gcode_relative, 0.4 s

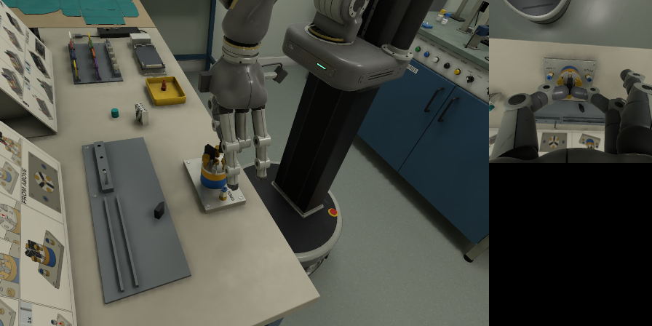R 542 214 967, 1 0 -100, 16 99 0, 2, tips 0 -15 159, 30 97 175, 0 10 160, -30 103 173. Base. Camera 841 601 1357, -51 -55 -66, -81 56 16

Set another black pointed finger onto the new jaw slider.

G91 G1 X-0.7 Y0.4 Z-9.4 A0.0 B0.0 C0.0 S0.0
M100 (ring) 0.0 -4.8 2.1
